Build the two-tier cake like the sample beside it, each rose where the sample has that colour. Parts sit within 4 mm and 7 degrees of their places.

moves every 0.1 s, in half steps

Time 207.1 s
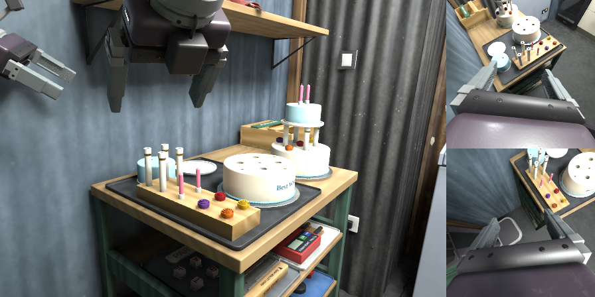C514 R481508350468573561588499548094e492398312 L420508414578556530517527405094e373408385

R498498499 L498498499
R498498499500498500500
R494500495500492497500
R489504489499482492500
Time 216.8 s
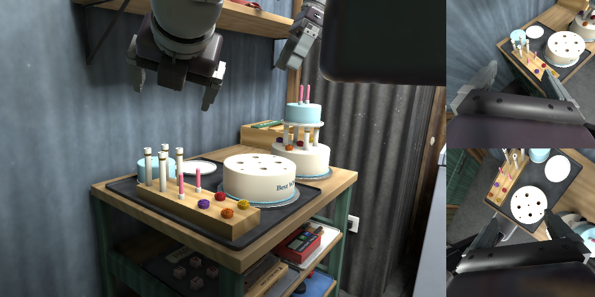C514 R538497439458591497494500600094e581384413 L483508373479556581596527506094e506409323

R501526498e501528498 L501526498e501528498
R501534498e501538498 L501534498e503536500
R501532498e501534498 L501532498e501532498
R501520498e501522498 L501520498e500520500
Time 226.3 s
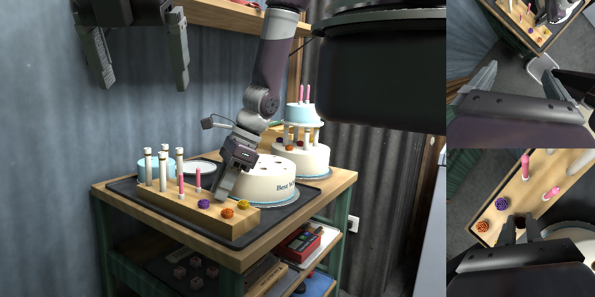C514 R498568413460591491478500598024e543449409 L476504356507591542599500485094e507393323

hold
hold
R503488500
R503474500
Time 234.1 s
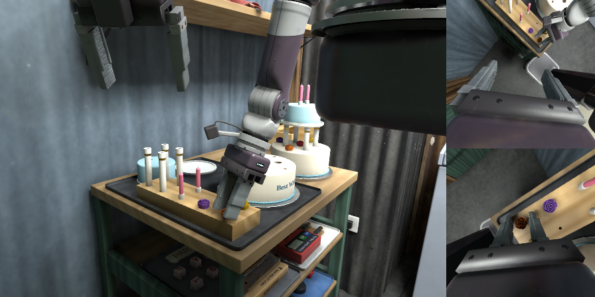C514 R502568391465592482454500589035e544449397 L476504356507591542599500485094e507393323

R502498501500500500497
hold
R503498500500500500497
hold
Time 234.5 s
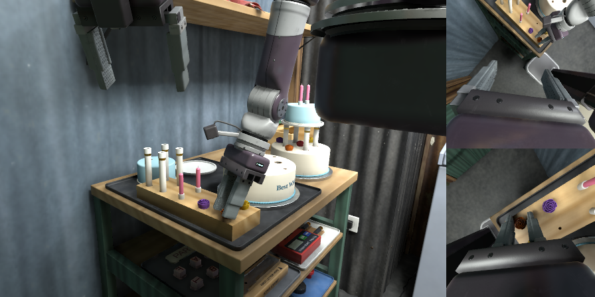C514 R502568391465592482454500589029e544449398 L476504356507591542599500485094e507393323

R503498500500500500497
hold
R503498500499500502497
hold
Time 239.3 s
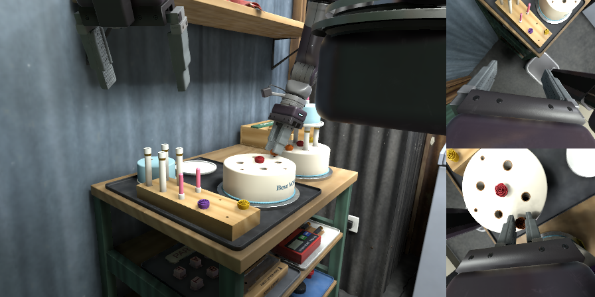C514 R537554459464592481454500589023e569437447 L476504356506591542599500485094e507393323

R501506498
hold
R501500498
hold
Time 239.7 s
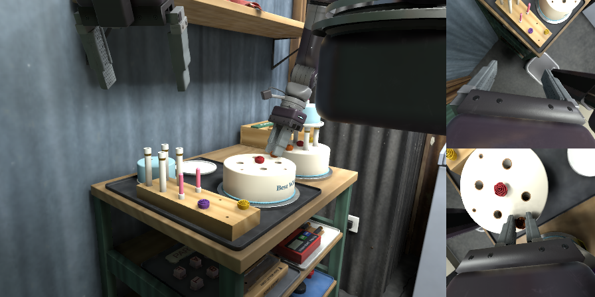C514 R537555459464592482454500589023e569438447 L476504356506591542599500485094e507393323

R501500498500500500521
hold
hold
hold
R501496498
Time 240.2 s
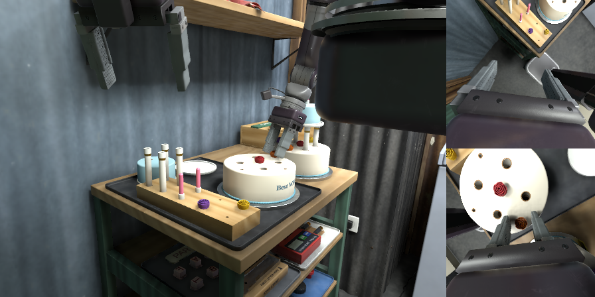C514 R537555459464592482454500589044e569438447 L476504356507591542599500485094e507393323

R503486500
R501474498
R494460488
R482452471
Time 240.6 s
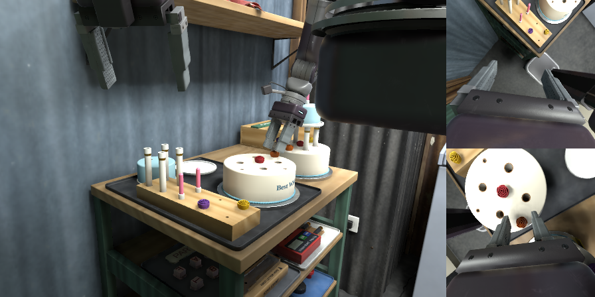C514 R537550459464592482454500589044e569434445 L476504356506591542599500485094e507393323

R461462449
R444480429
R437496418
R436508417500500500500
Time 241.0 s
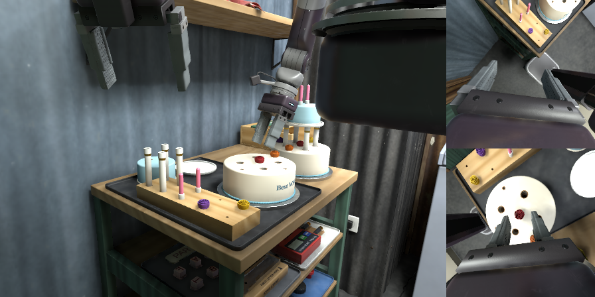C514 R526546445465592482454500589044e562428435 L476504356506591542599500485094e507393323

R436514417
R437518418500500500500
R437520418
R437522418
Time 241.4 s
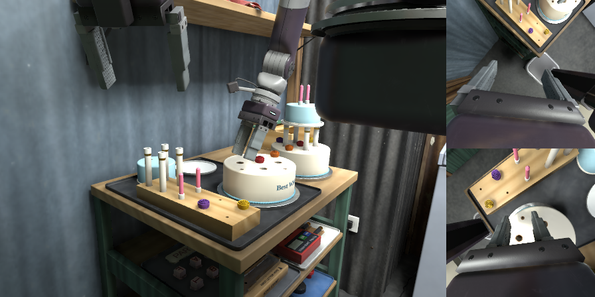C514 R512550428466592482454500589044e551431423 L476504356506591542599500485094e507393323

R437524418
R437528421
R441532423
R446534430
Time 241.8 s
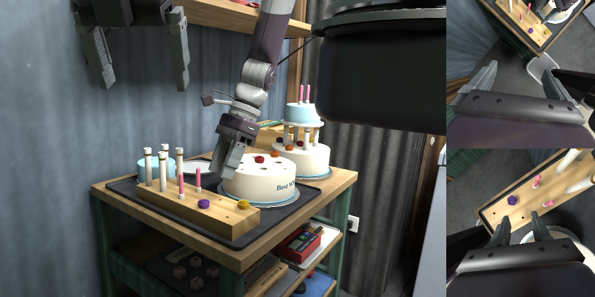C514 R498556410465592482454500589044e542438411 L476504356506591542599500485094e507393323

R461530452
R480524474
R493514489
hold
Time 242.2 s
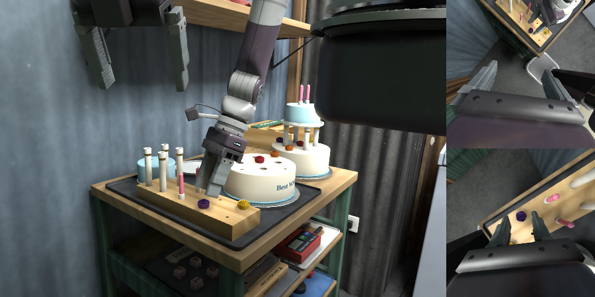C514 R492561403465592482454500589044e538444406 L476504356507591542599500485094e507393323

R502500501500500500500
hold
hold
hold
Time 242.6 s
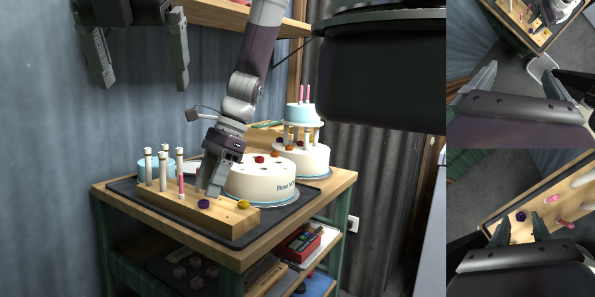C514 R492561403465592482454500589044e537444406 L476504356507591542599500485094e507393323

R495508496
R489520494
R492526494
R495524496500500500497
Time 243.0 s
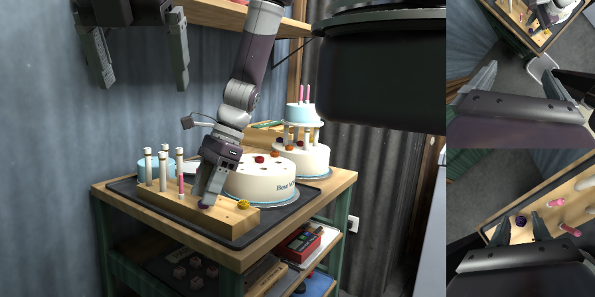C514 R490566402466592482454500589044e536448405 L476504356507591542599500485094e507393323

R498516499
R500506500502500501497
R503500500
R503498500499500502497
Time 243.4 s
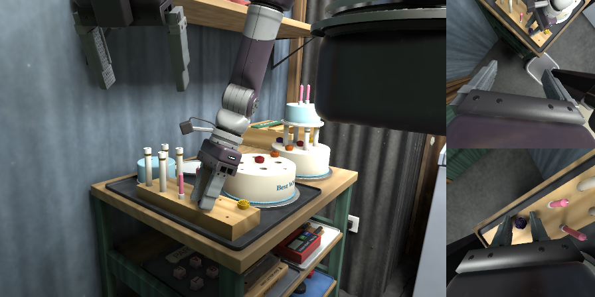C514 R490568402465592482454500589035e535450405 L476504356507591542599500485094e507393323

hold
R503498500500500500497
hold
R503498500500500500497
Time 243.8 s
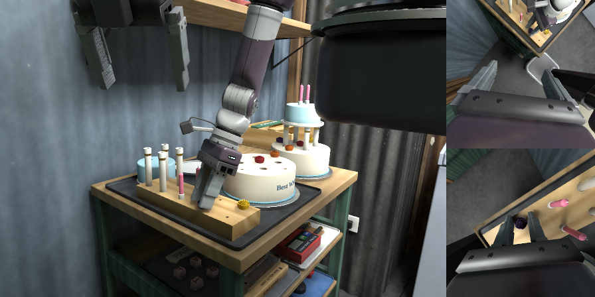C514 R490568402465592482454500589029e535450405 L476504356507591542599500485094e507393323

hold
R503498502500500500497
hold
R503498500500500500497
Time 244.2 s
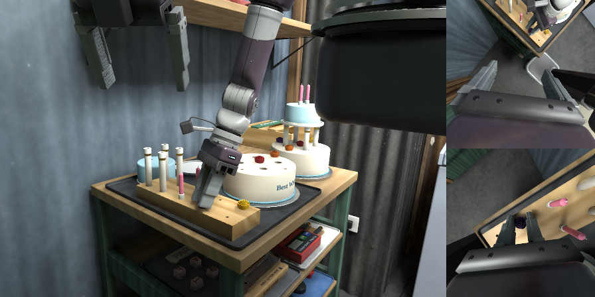C514 R490568402465592482454500589024e535450405 L476504356507591542599500485094e507393323

hold
R503498500502500501497
hold
hold
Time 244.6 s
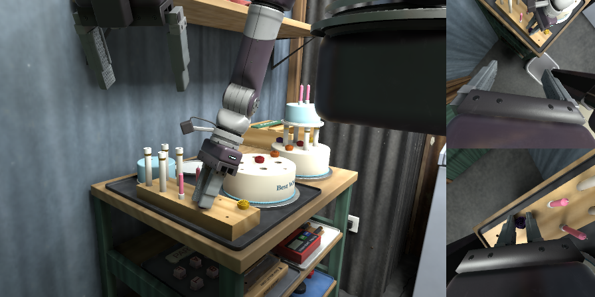C514 R490567402465592482454499589024e536450405 L476504356507591542599500485094e507393323

R501488498
R503474500499500502497
R503460500
R503456500
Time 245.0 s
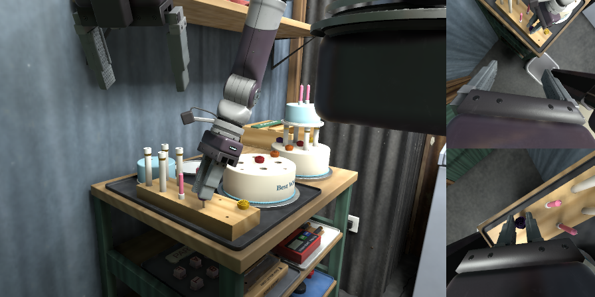C514 R490563402465592482454500589024e537446405 L476504356507591542599500485094e507393323

R503470500
hold
hold
hold
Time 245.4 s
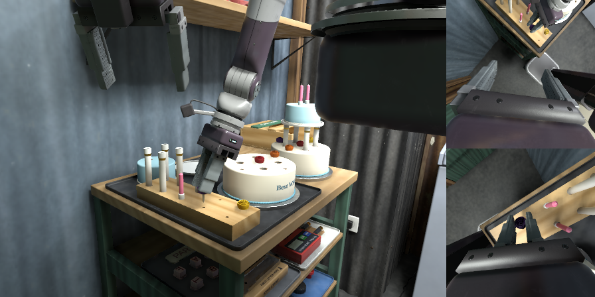C514 R490559402465592482454500589024e537442405 L476504356507591542599500485094e507393323

hold
R504480501
R511462506
R535448520
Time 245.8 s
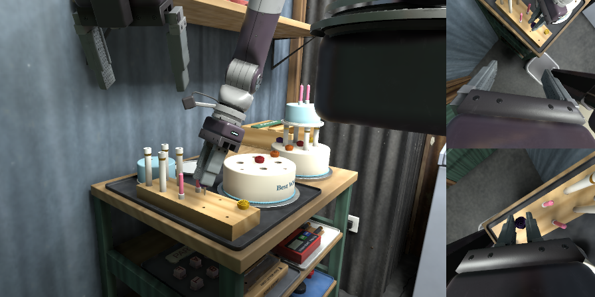C514 R490555403465592482454499589024e538439405 L476504356507591542599500485094e507393323

R563442534
R583454547
R595470554
R600486557
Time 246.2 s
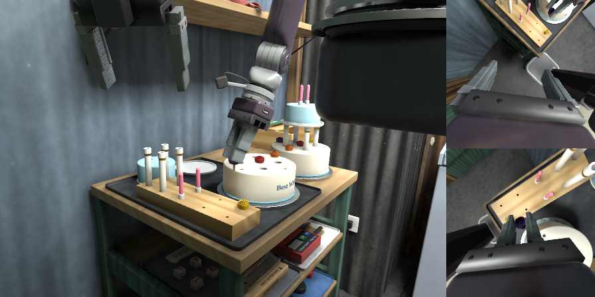C514 R509545414464592482454499589024e550428411 L476504356507591542599500485094e507393323

R600494557e552484551
R601498556e552488551
R598500556e561494545
R598502556e569502539 Le504502501
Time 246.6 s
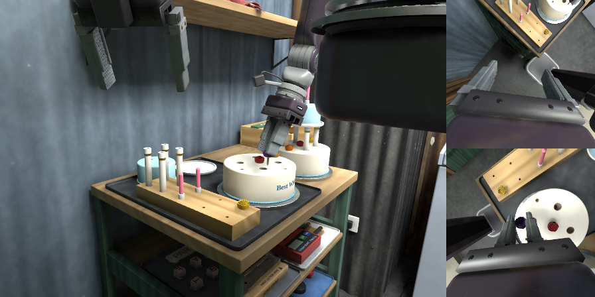C514 R529545426464592482454500589024e562426421 L476505356507591542599500485094e506392323

R593502553e566502536 Le502500501
R573502539e547500531
R549504525e531504519 Le496500502
R523502513e515504507
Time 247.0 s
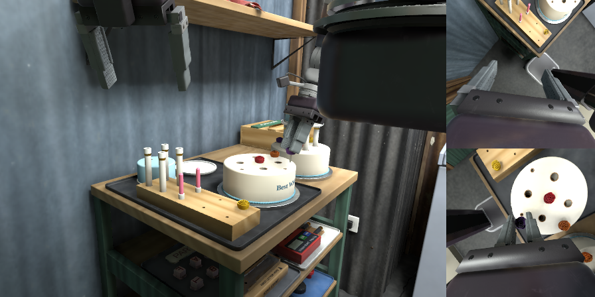C514 R543546434464592482454500589024e573426428 L476504356507591542599500485094e506392323

R508500503e504502501
hold
hold
hold
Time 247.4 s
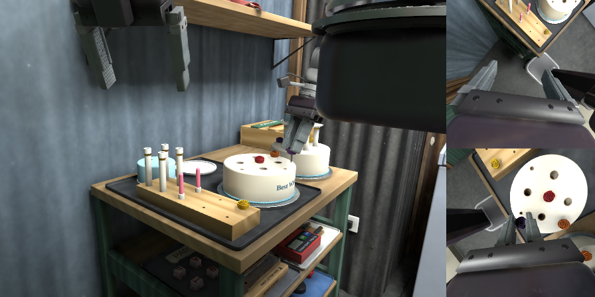C514 R543546434465592482454500589024e574426428 L476504356507591542599500485094e506392323

R492502494
R483504489
R481506488
R489508491
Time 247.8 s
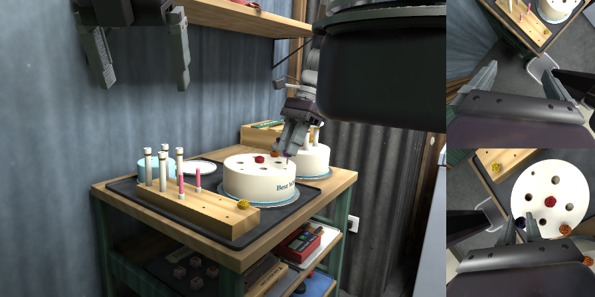C514 R540547432465592482454500589024e572427427 L476504356507591542599500485094e506392323

R495512496
R500516497
R501524498
R503530500e502532497 Le499500502
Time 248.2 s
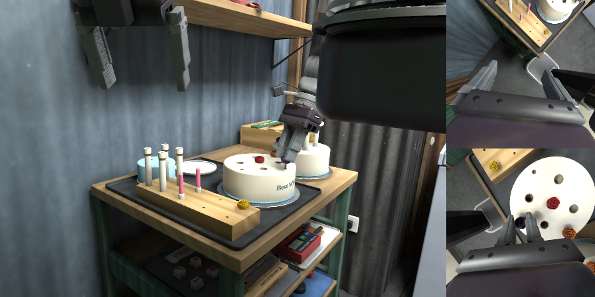C514 R539552432465592482454500589024e570431427 L476504356506591542599500485094e506392323

R503526500
R501516498
R501508498
hold
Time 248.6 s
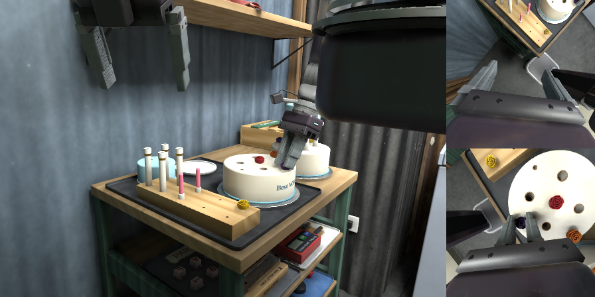C514 R539555432465592482454500589024e571436427 L476504356506591542599500485094e506392323

hold
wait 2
R501498498500500500520
hold
hold
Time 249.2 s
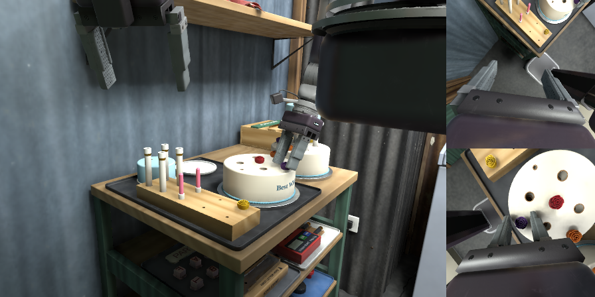C514 R539555432465592482454500589040e571436427 L476504356507591542599500485094e506392323

hold
R503492500
R504482501
R500466497
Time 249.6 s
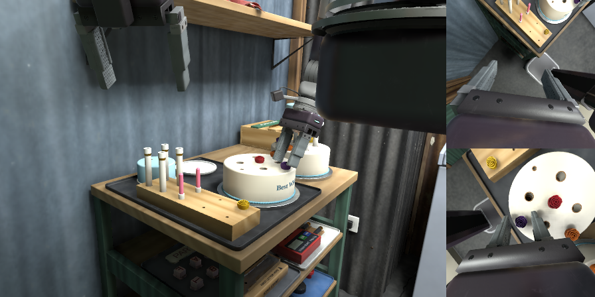C514 R540553432465592482454500589044e571434426 L476504356507591542599500485094e506392323

R493452489
R479454471
R460468451
R445490434
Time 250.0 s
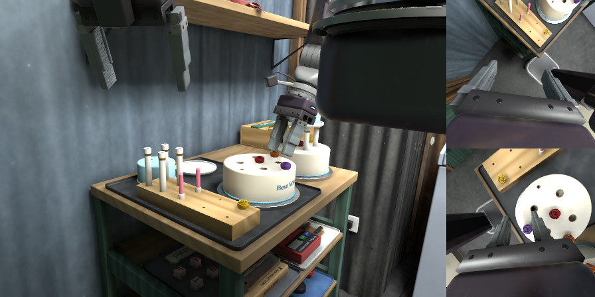C514 R533545425465592483454499589044e569426420 L476504356506591542599500485094e506392323

R439508429
R439522429
R440532430
R446542435
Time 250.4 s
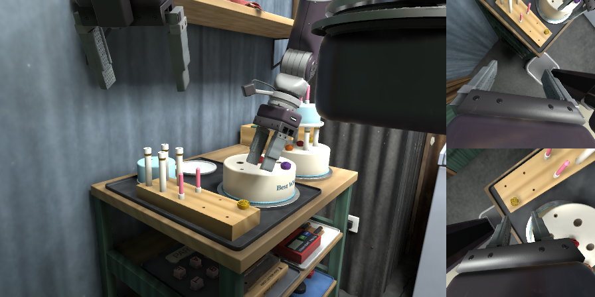C514 R519550410465592482454500589044e561431410 L476504356506591542599500485094e506392323

R455554447
R468554463
R485542481
R496526495
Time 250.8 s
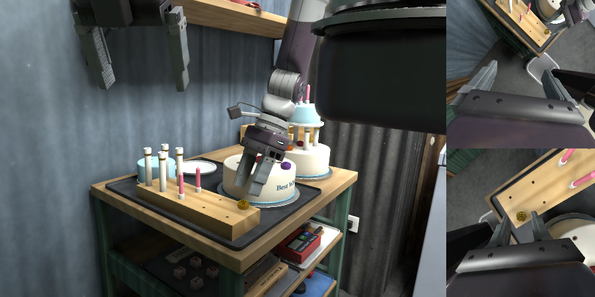C514 R513561403465592482454500589044e555441405 L476504356507591542599500485094e506392323

hold
hold
R503498500
hold
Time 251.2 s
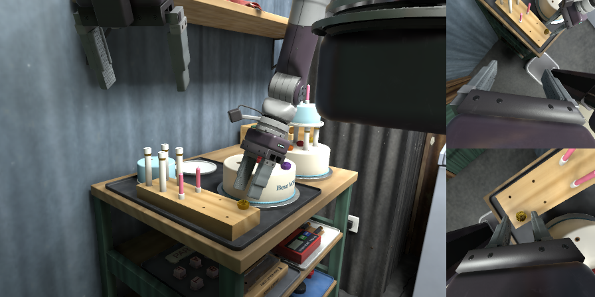C514 R513561403465592482454500589044e555443405 L476504356507591542599500485094e506392323

hold
R495510496
R488522493
R489526494
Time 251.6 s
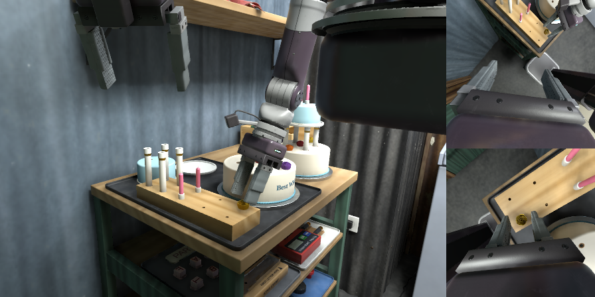C514 R511565402465592482454500589044e554446404 L476504356506591542599500485094e506392323

R495524496500500500497
R501516498
R503506500500500500497
hold
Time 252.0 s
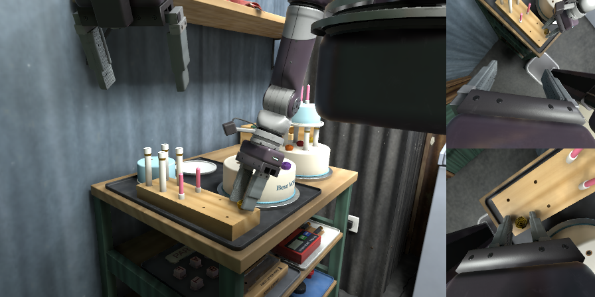C514 R511568402465592482453500589038e553449404 L476504356507591542599500485094e506392323

R503498500500500500497
hold
R500498500500500500497
hold
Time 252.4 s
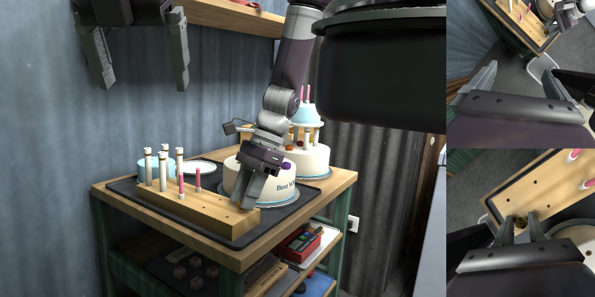C514 R511568402466592482453500589032e552449404 L476504356507591542599500485094e506392323

R503500500502500501497
R503498500
R503498500500500500497
hold
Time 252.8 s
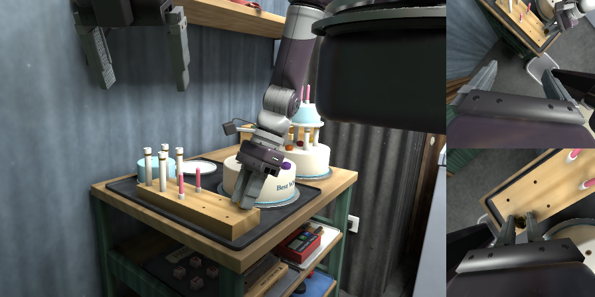C514 R511568402465592482453500589026e553449404 L476504356507591542599500485094e506392323

R503500500500500500497
hold
R501498498499500502497
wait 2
R502496501
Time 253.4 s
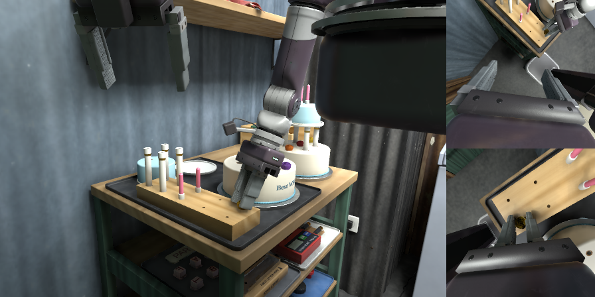C514 R511568402465592481454500589024e553449404 L476504356507591542599500485094e506392323

R503488500
R503476500
R503462500
R503456500
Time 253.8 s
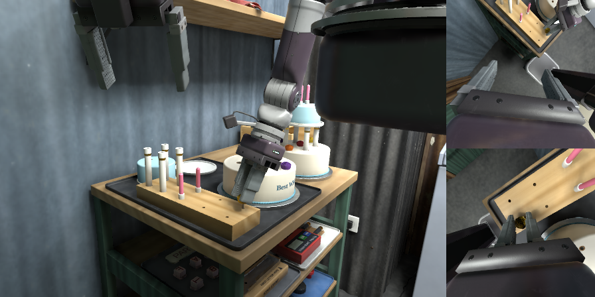C514 R511563402465592482454500589024e554445404 L476504356507591542599500485094e506392323

R503470500
R503488500
hold
hold
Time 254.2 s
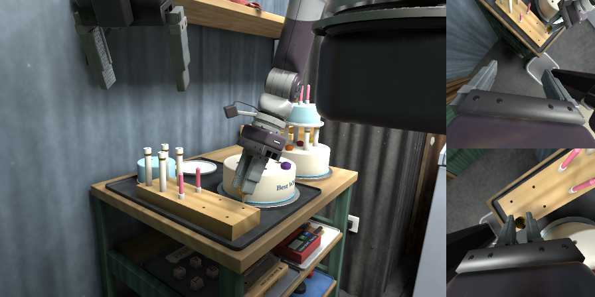C514 R511559402465592482454500589024e554441404 L476504356507591542599500485094e506392323

R502484501
R502466507
R506446528
R511434551
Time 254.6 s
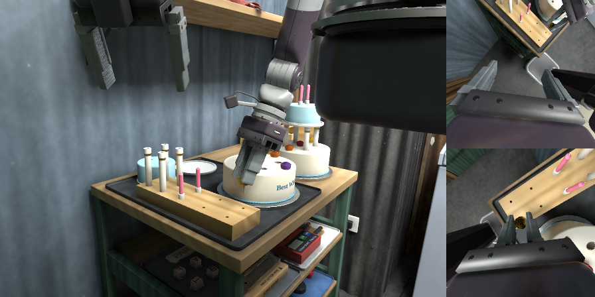C514 R511553404465592482454500589024e555435405 L476504356507591542599500485094e506392323

R514442577
R519460593
R518478598
R517490592
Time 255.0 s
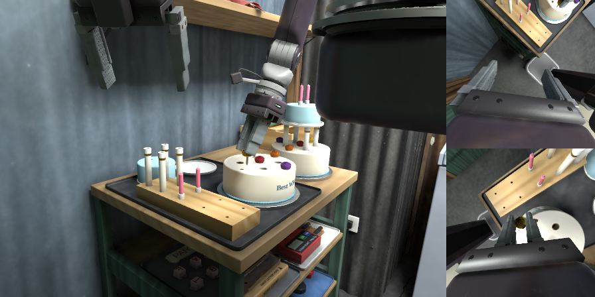C514 R514543423464592481453500589024e557427417 L476504356507591542599500485094e506392323

R514506564
R508516532
R504512511
R503504502
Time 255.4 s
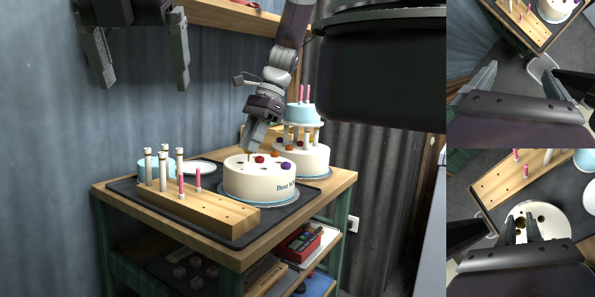C514 R516545432465592481454500589024e557429424 L476504356506591542599500485094e506392323

hold
hold
hold
R489502494
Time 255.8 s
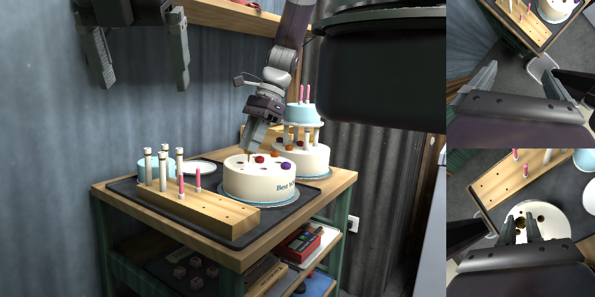C514 R516546432465592482454500589024e557429424 L476504356507591542599500485094e506392323

R479504488
R481506488
R487508490
R495512494
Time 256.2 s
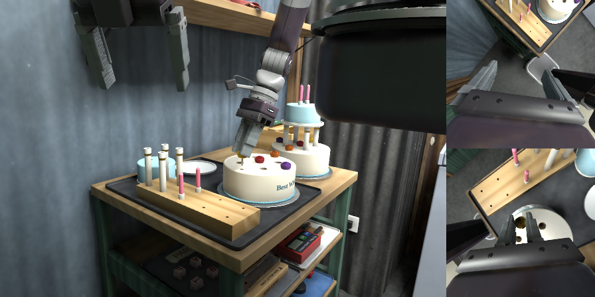C514 R512548430465592482454500589024e554431423 L476504356507591542599500485094e506392323

R501514498
R503522500
R502530501
R503526500
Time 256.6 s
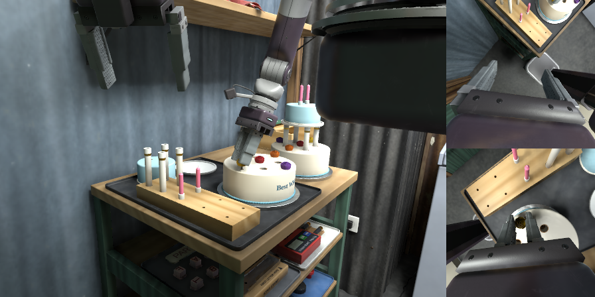C514 R512553430465592481453500589024e553436423 L476504356506591542599500485094e506392323

R503516500
R503508500
hold
hold
R500498500500500500520
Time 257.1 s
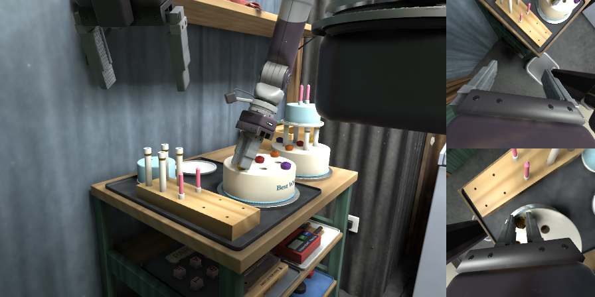C514 R512555430465592482454500589024e553438424 L476504356507591542599500485094e506392323

hold
hold
hold
hold
hold
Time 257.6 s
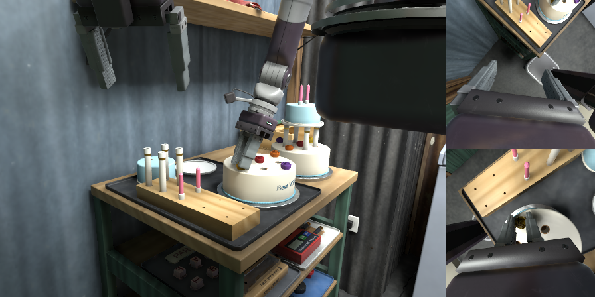C514 R512555430465592482454500589035e553438424 L476504356507591542599500485094e506392323

hold
hold
R504492498
R506482499
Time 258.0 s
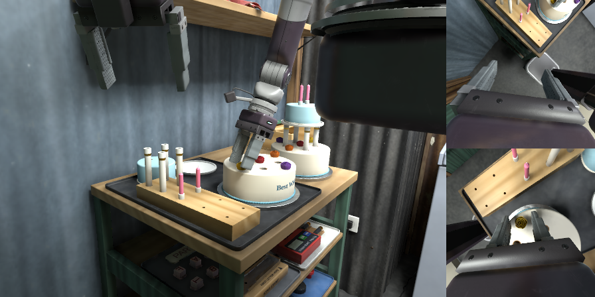C514 R512554430465592482454500589044e553438424 L476504356507591542599500485094e506392323

R500462500500504500500
R490438503500510500500
R469430504499514502497
R441440507498516503500
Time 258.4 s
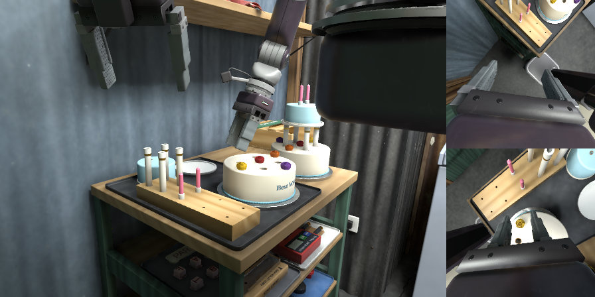C514 R507542431463591484461500592041e554428421 L476504356506591542599500485094e506392323

R417462512499518504500
R403486513500518503500
R399502515499518502500
R399510515499518504500
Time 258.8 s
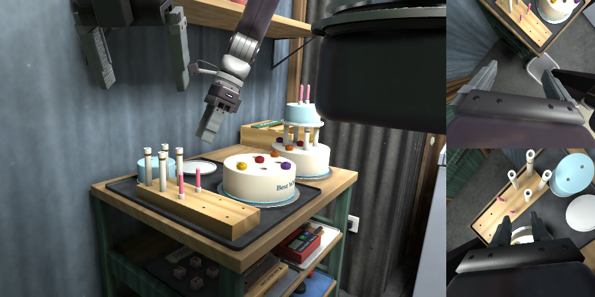C514 R489539433460591488472500596041e544428420 L476504356506591542599500485094e506392323

R416510513499514504500
R443508509500508503500
R469504504
R489500501
